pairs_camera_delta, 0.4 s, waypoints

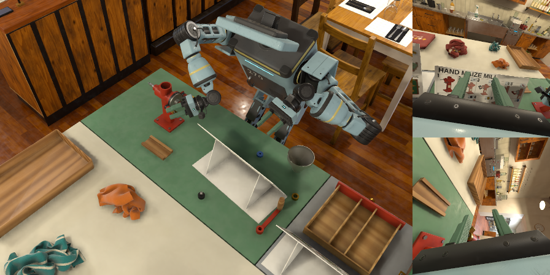R -162 -109 1776, -94 34 5, -21 -45 -87, 49. L 228 -36 1522, -74 67 -5, -60 -62 50, 49. Base. Camera 1501, 0 -65 -76

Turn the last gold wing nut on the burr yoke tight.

R: position x=+0 y=-16 z=-6 rotation rx=+0.9 ry=-0.4 rz=+1.4 grip=-5 | L: position x=+2 y=-4 z=+1 rotation rx=-0.2 ry=-0.1 rz=+0.1 | base forward=+0 left=+0 turn_left=+0.0
